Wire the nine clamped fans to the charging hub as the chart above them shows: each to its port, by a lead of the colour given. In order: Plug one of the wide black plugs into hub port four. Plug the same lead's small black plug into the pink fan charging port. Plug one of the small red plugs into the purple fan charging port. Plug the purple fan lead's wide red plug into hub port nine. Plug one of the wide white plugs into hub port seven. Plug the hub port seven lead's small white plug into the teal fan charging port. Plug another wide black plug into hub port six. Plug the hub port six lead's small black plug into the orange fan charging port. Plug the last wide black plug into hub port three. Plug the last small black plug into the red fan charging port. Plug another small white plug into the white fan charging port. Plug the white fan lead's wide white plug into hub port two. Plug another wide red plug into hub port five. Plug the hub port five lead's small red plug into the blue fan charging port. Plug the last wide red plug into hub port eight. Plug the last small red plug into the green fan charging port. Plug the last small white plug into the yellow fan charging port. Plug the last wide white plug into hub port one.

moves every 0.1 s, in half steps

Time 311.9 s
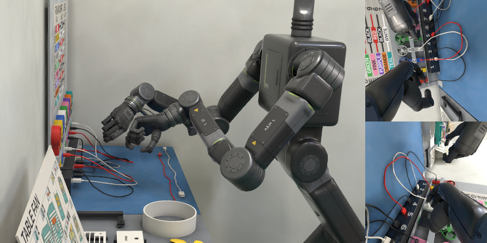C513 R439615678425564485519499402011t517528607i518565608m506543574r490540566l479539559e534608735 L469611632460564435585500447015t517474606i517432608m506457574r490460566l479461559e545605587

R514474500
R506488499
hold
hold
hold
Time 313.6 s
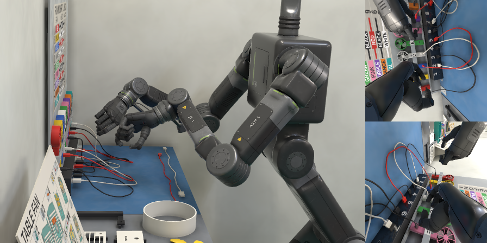C513 R431613685425564485519500402011t517528607i518565608m506543574r490540566l479539559e526608743 L460611639460564435585500447015t517474606i517432608m506457574r490460566l479461559e536605594

hold
hold
R524502515502516500500 L521504487500492500500
R541508535502532500500 L536512479500486500500
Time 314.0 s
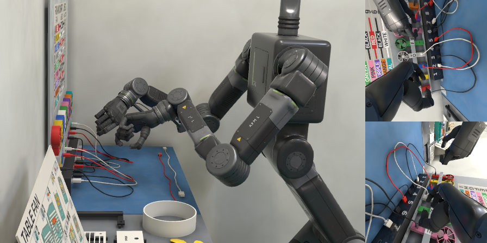C513 R432614686425564487516500401011t517528607i518565608m506543574r490540566l479539559e527609744 L461611639461564435586500448015t517474606i517432608m506457574r490460566l479461559e536605594

R555510547500542502500 L549516475500482502500
R555508547500542502500 L551514475500482502500
R554508545500542500500e579534486 L549514473500480500500
R552510546500542500500 L547516472500480500500
